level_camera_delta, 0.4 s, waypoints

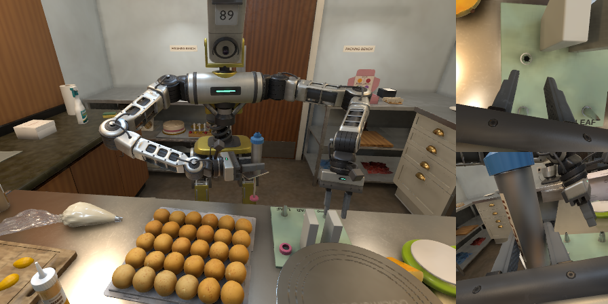R 100 370 681, 99 0 16, 16 0 -99, 33. L 314 465 552, -10 95 -31, -96 0 28, 36. Base. Camera 560, 0 44 90, 100 0 0

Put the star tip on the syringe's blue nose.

R500500500500500500467 L510516491498499500500 B500500500
